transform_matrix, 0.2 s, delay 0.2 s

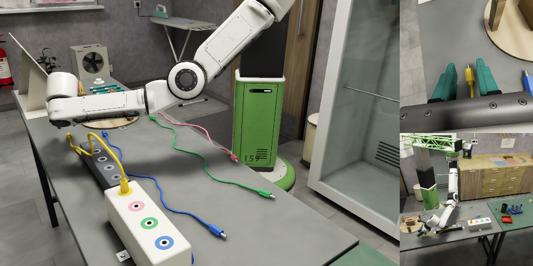R 321 -660 879, -61 -36 -71, -51 86 0, 34. Base. Camera 1255 -166 1300, -90 -6 -43, -6 100 0
matrix: -0.607 -0.511 -0.609 0.321 -0.363 0.859 -0.360 -0.660 0.707 0.003 -0.707 0.879; gripper: 0.034
base: 0.000 0.000 0.000

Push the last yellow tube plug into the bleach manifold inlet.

matrix: -0.608 -0.511 -0.608 0.324 -0.357 0.859 -0.366 -0.657 0.709 -0.006 -0.705 0.855
